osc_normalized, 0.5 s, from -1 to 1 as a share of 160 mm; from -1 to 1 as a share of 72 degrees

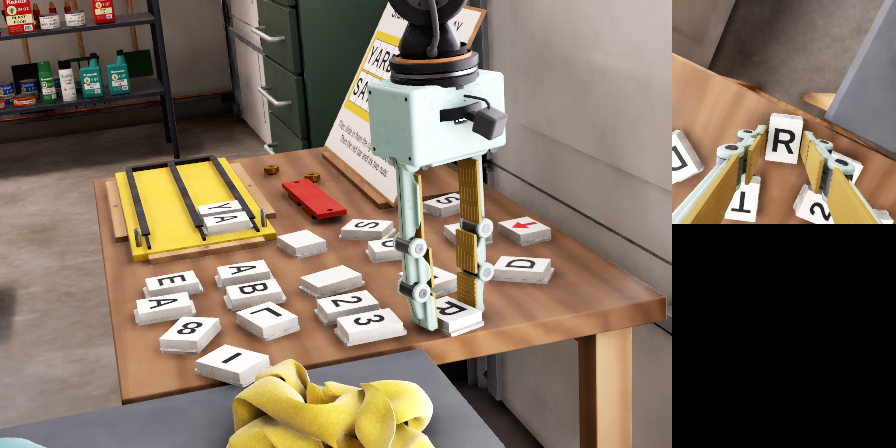R 929 -350 29, 0 0 -100, -95 -30 0, 51. Camera 587 -1341 456, 21 93 -30, 96 -25 -9

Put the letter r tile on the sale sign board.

[0.000, 0.000, 0.006, 0.000, 0.000, 0.000, 0.62]
